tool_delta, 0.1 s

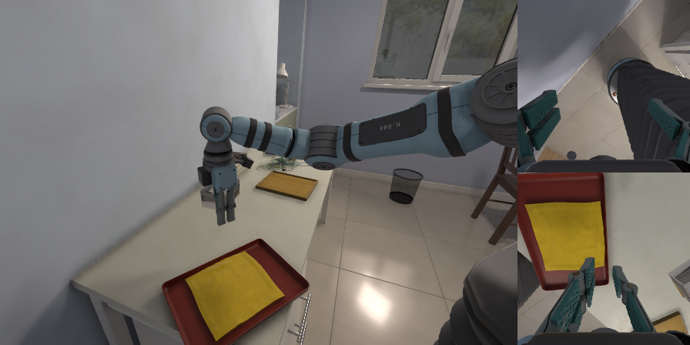R -89 347 509, -1 100 8, -52 -7 85, 26. L 330 280 -238, 0 100 0, -39 0 92, 120. Camera 1277, 0 42 91, 100 -1 0

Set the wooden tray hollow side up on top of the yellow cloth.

R454530516492490529500 L500500500
